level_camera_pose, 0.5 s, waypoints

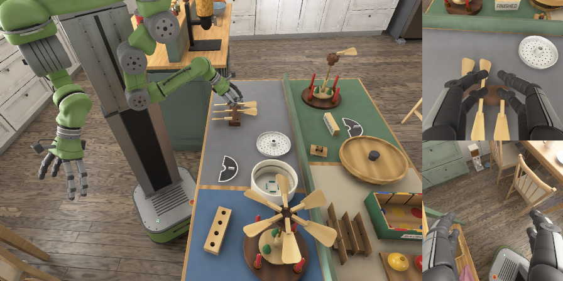R -490 563 403, -31 79 -53, -86 0 51, 126, tips 18 -74 147, 18 74 147, -18 74 147, -18 -74 147. L 78 708 961, 65 76 -3, -5 0 -100, 15, tips 18 15 146, 18 -16 147, -18 -16 147, -18 16 147. Base. Camera 839, -5 71 70, 100 8 0
R377641351469579447414500551126t500500500i500500500m500500500r500500500 L519677490565576497495500400015t500500500i500500500m500500500r500500500 B500500500

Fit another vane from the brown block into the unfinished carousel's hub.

R378641351 L508687484564577495491500400015t500501501i500499500 B500501500
